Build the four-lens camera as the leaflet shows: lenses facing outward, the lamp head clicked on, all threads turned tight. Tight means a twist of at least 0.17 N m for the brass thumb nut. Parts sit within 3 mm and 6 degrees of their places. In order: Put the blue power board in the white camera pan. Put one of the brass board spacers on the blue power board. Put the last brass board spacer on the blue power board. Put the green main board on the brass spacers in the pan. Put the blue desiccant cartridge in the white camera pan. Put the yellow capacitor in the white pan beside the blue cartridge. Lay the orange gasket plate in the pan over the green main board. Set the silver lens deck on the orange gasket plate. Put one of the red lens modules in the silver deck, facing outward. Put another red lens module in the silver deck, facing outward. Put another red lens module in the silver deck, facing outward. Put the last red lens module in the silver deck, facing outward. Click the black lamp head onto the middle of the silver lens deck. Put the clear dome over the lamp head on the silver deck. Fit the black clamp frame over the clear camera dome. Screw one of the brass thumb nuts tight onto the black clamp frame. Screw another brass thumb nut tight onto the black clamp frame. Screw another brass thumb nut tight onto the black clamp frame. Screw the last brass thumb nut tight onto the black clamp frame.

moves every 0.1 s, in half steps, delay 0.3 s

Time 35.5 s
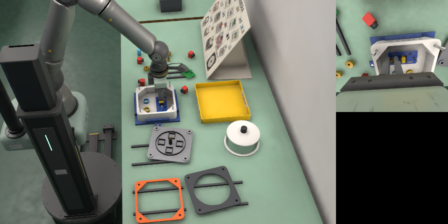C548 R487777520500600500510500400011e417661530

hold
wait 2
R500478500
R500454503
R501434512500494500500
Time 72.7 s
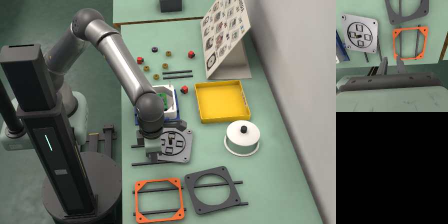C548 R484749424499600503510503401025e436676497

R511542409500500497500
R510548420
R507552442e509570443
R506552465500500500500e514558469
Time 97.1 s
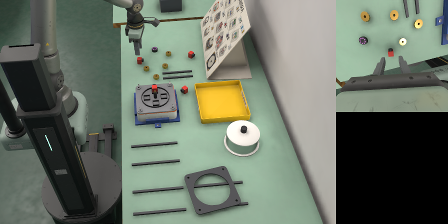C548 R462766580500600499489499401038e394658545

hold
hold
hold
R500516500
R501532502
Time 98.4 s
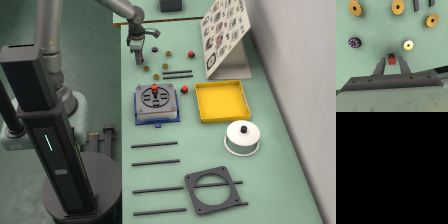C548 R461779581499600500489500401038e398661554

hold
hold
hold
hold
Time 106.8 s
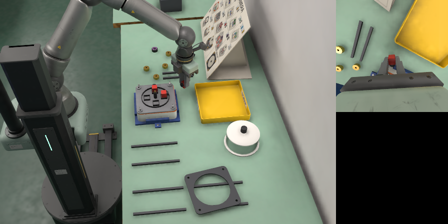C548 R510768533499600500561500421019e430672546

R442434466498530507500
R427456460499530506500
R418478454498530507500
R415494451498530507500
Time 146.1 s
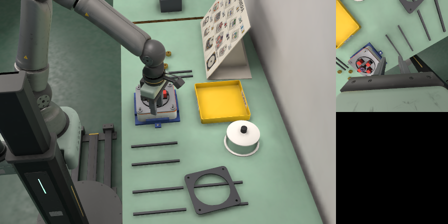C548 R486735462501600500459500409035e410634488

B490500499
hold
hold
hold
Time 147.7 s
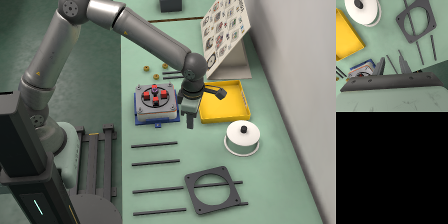C548 R517738454500600500476499403040e437648482

R599516525500478497500
R596522525502480499500
R588532521500484500500
R568542517500486500500
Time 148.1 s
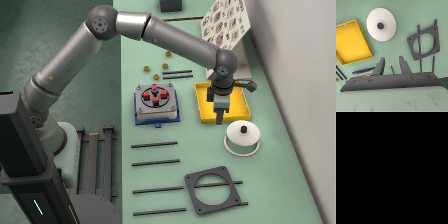C548 R539740460500600499494499400040e454662481

R544548512502490499500
R522542506
R508532501500498497500
R502518499
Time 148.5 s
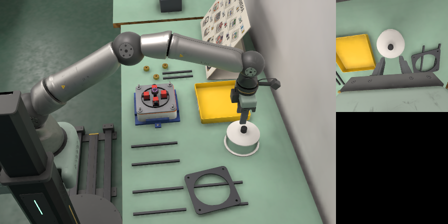C548 R559749465499600500509500400040e471685474

R500506500
hold
hold
R500500500
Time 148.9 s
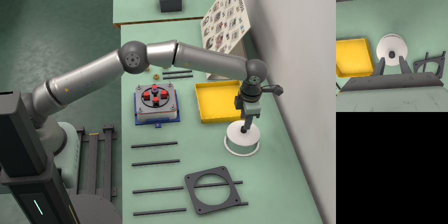C548 R561755466500600500510500401040e471687474

hold
R500504500
R500516500
R500530500
R500536500
R499534498498500501500
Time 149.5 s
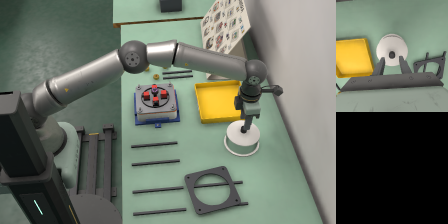C548 R561755466500600500510500401040e471687474

R499528498
R500522500
R500510500
hold
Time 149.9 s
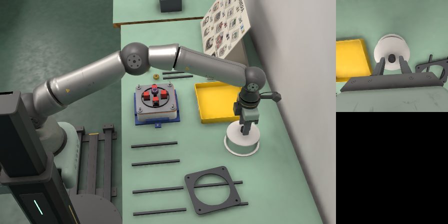C548 R561763466500600500510500401040e472689475

R500500500500500500460
R500500500
hold
hold
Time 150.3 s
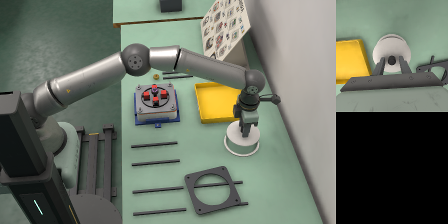C548 R561765466500600500510500401039e472690475

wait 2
R500478500
R495456504
R477444512e476456521
R458442524e461438537
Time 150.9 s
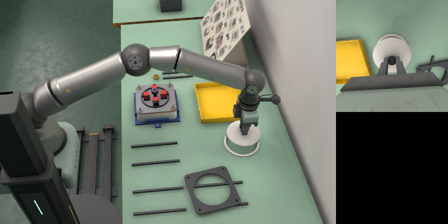C548 R561765466499600500510500401021e472690475

R441444537
R428454544
R419464549
R415470550
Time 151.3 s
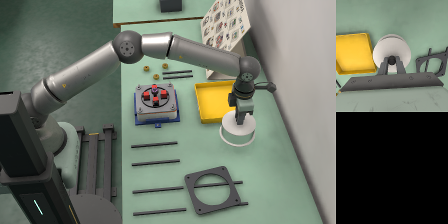C548 R554752470500600500510500400021e467681479

R415474550
R416474551
R416474551
R416474551
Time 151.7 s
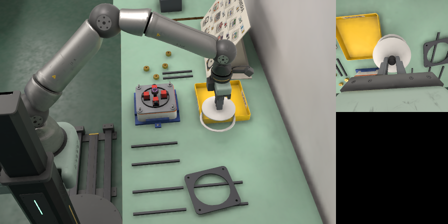C548 R536745480500600500510500401021e452664488

R416476551
R416474551
R416474551
R416476551
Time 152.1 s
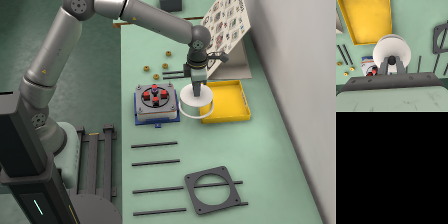C548 R517740491500600500510500401021e435651492

R413480551
R415488550
R422508546
R433528541e464490502
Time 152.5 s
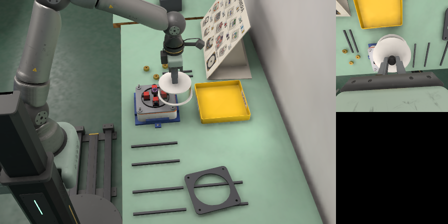C548 R498734502500600500510500401021e418642491

R459546526
R484554509
R500548500
R500532500
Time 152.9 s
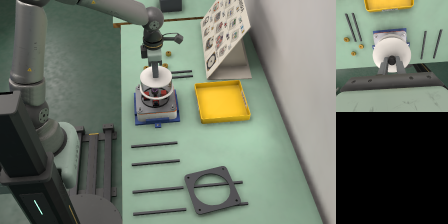C548 R482738511500600500510500401021e406637488

R500516500
R500506500
hold
hold
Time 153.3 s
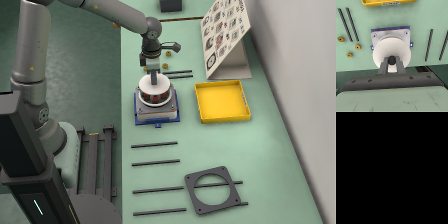C548 R481747512499600500510500401021e408639493

R500504500
R500510500
R500512500
R500510500
R500510500
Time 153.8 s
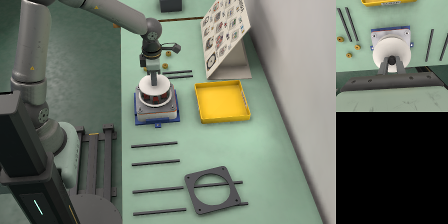C548 R481748512499600500510500401021e409639493

R500510500
hold
hold
R500500500500500500511
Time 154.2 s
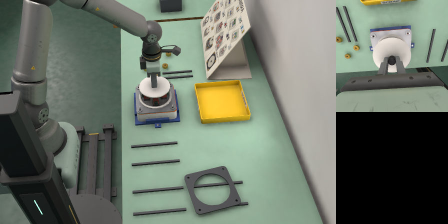C548 R481750512499600500510500401021e409640494

hold
hold
hold
hold
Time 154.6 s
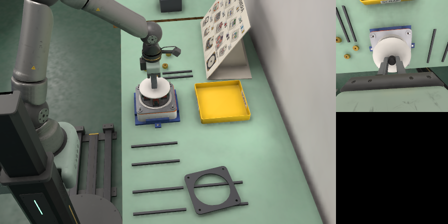C548 R481751512499600500510500401029e410640495

hold
R500478500
R501456494500502500500
R509454468500510500500
R520468440498518501492
R529488415500526500500
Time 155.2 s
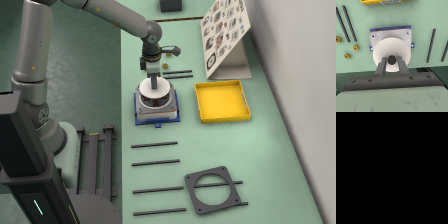C548 R481749512499600500510500401032e409640494

R529508403500532500500
R530518397500536500500
R531520399500538500500
R531520399499542498500
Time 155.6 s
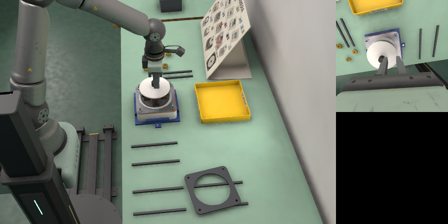C548 R485742500499600500497500400024e409637488

R531520399499544498500
R531520399500546500500
R533520397500546500500
R533520397499548498500
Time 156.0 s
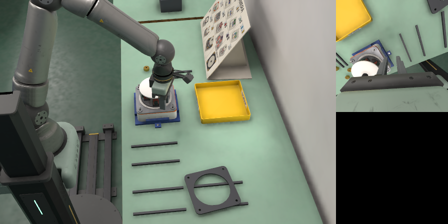C548 R492746478499600500468500405024e417639487

R531520399499546498500
R531520399500546500500
R531520399500544500500
R530522400499542498500e566544478
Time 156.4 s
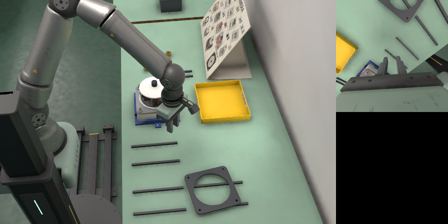C548 R500751455500600500437500423024e429644485

R528524401499538498500
R529532405500534500500
R526540412500530500500
R521548434499524498500
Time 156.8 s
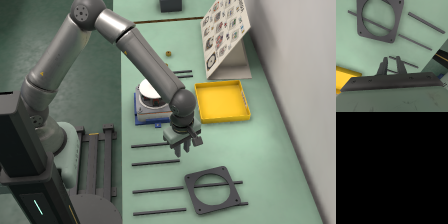C548 R507755433500600500414500448024e444653481

R515550456499518498500
R509544478500510500500
R502534493500504500500
R498520501
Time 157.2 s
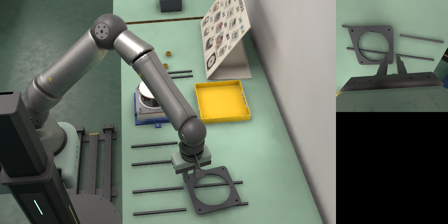C548 R513764414500600500405500469024e457663472

R498508501
hold
hold
hold
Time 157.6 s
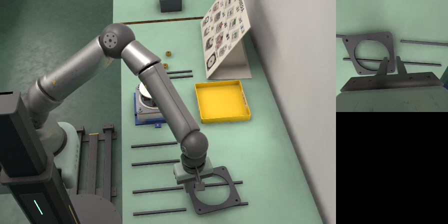C548 R514772411500600500403500474024e461668470

hold
R500514500
R501530502
R501538502
R500536500
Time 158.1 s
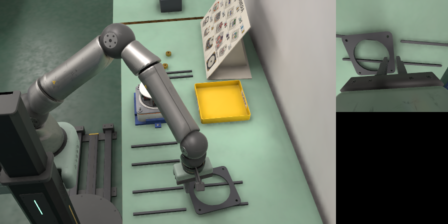C548 R514772411500600500403500474024e461668470

R500528500
R500520500
hold
hold
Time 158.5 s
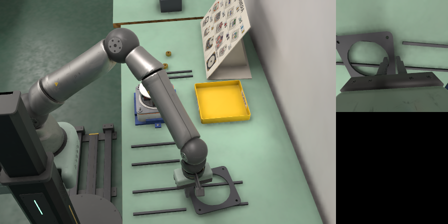C548 R514780412500600500403500474024e464671469

R500500500499500498497
hold
R498500501500500500497
hold
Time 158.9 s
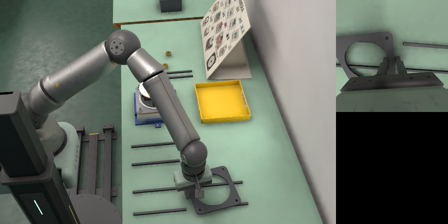C548 R514782412500600500403500474022e465673469

R500500500500500500497
hold
hold
hold
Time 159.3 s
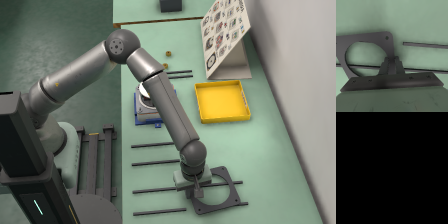C548 R514782412500600500403500474017e465672469

R503484500
R503468500500500500496
R504458502500500500509
R508452501
R512448503
R516448505
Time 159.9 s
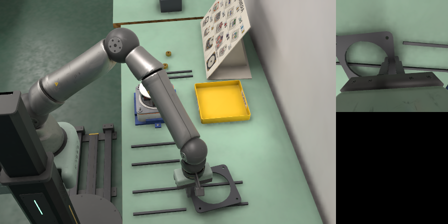C548 R514778412500600500403500474017e464671469

R522450506
R525454506
R525458506e499500506
R525464506
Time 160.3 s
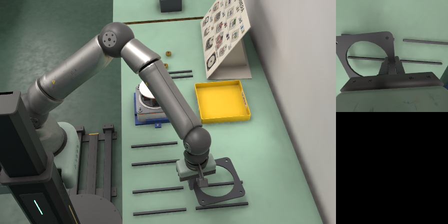C548 R517767412500600500403500474017e460667470

R525472506
R524474505
R523476508
R525478506
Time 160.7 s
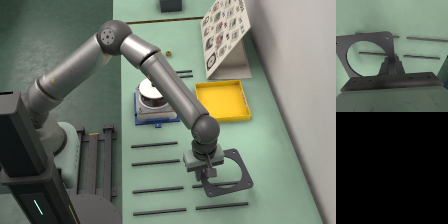C548 R522758414500600500403500474017e460666471

R526480505
R528480507
R529480508
R528484507
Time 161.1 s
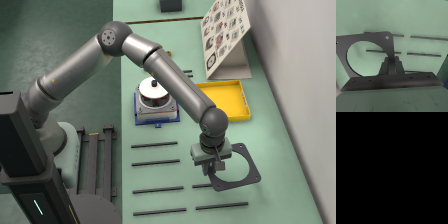C548 R527753415500600500403500474017e461667471

R528486507
R529486508
R532486509
R533490507
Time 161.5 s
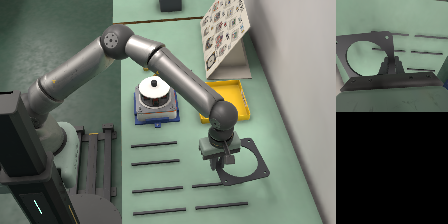C548 R533749417500600500403500474017e462669469

R533492507
R534492509
R537496512
R537498509
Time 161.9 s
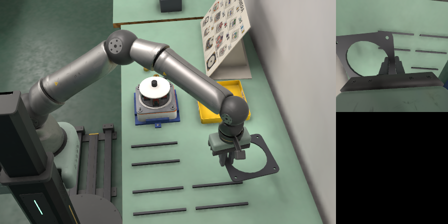C548 R541746419500600500403500474017e466674466

R524498505
hold
hold
hold
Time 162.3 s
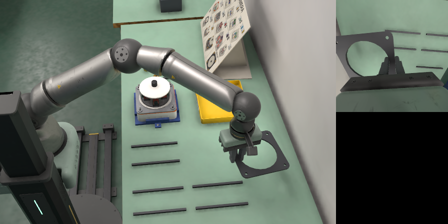C548 R548745421500600500403500474017e469678464

R488510497
R472522493
R460530490
R453538488
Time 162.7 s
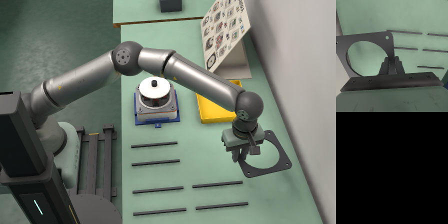C548 R549745421500600500403500474017e469678464

R446544485e487484522
R445546487e488486521
R444546485
R444546485500498500500
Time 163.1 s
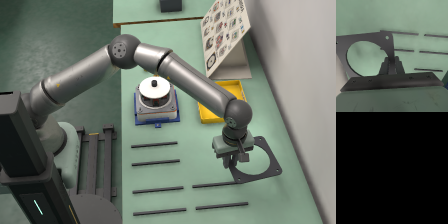C548 R541751419500600500403500474017e466675467

R445546487
R445548487
R446550485
R452550486
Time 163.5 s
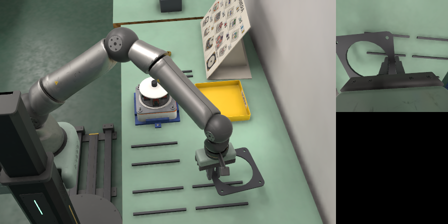C548 R529762416500600500404500474017e464671470

R463550491
R475546494
R488536497
R494524499
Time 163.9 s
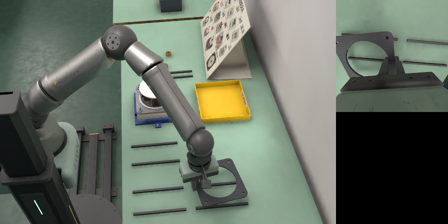C548 R517773413500600500404500473017e463670470

R500512500
R500504500500500500509
hold
hold
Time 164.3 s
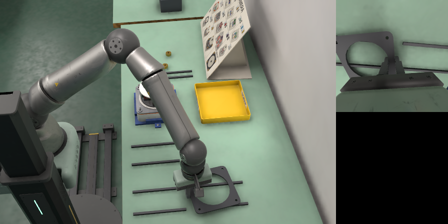C548 R514781412500600500404500473017e464672469

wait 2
R500498500
R500496500
R500492500
R501486502
R503480500500500500509
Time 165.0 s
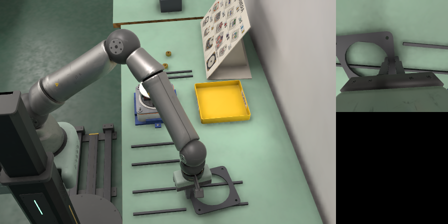C548 R514782412500600500404500473017e465672469

R503478500
R503476500
R503476500
R503486500
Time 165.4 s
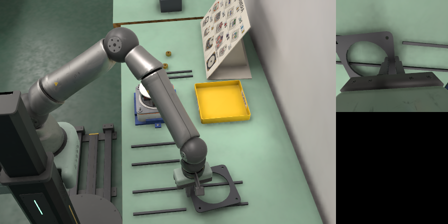C548 R514778412500600500404500473017e464671469

hold
R500500500
hold
hold
